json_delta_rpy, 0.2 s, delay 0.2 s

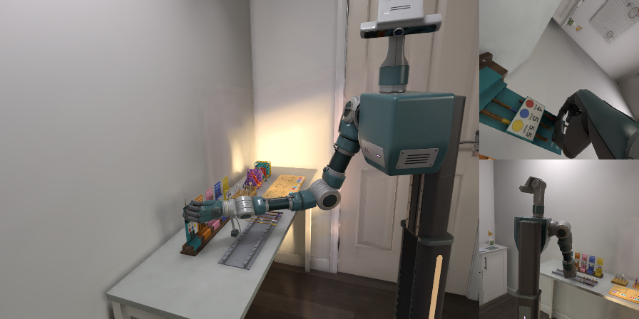R 706 -156 168, 92 -39 7, 38 92 11, 0, tips 17 37 106, 19 51 108, 6 44 70, -10 40 63, -21 40 56. Base. Camera 523 851 625, -3 -96 -26, -100 4 -5

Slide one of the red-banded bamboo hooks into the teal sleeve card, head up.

{"arm": {"position": {"x": -32.7, "y": 9.5, "z": -6.0}, "rotation": {"roll": 2.2, "pitch": 4.3, "yaw": -0.4}, "thumb": {"thumb_x": 0.0, "thumb_y": -2.0, "thumb_z": 0.0}, "index": {"index_x": 0.0, "index_y": 1.0, "index_z": 0.0}}}
